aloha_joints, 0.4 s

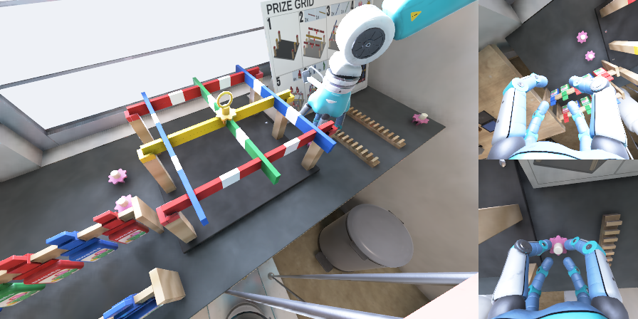R joints 63 61 -102 101 -108 49 10, 382 -322 799, -1 2 -100, -64 -77 -1, 30, tips 0 -22 123, 22 0 123, 0 21 124, -21 0 124. L joints 61 70 -61 121 -95 88 0, 386 284 1016, 0 0 -100, 45 -89 -1, 49, tips 0 31 123, 31 0 123, 0 -31 123, -31 0 123. Torso joints 535. Base. Head -20 54. Camera 145 -25 1119, 55 -20 -81, -34 -94 0
[1.071, 1.216, -1.073, 2.107, -1.654, 1.530, -0.003, 0.38, 0.000, 0.031, 0.123, 0.031, 0.000, 0.123, 0.000, -0.031, 0.123, -0.031, 0.000, 0.123, 1.097, 1.056, -1.778, 1.760, -1.879, 0.857, 0.180, 0.24, 0.000, -0.022, 0.123, 0.022, 0.000, 0.123, 0.000, 0.021, 0.124, -0.021, 0.000, 0.124, 0.535, 0.000, 0.000, 0.000, -0.350, 0.941]

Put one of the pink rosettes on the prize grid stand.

[1.071, 1.216, -1.073, 2.107, -1.654, 1.529, -0.003, 0.38, 0.000, 0.030, 0.123, 0.031, 0.000, 0.123, 0.000, -0.031, 0.123, -0.031, 0.000, 0.123, 1.072, 1.031, -1.781, 1.722, -1.893, 0.838, 0.176, 0.10, 0.000, -0.013, 0.123, 0.012, 0.000, 0.123, 0.000, 0.012, 0.123, -0.012, 0.000, 0.123, 0.535, 0.000, 0.000, 0.000, -0.351, 0.941]
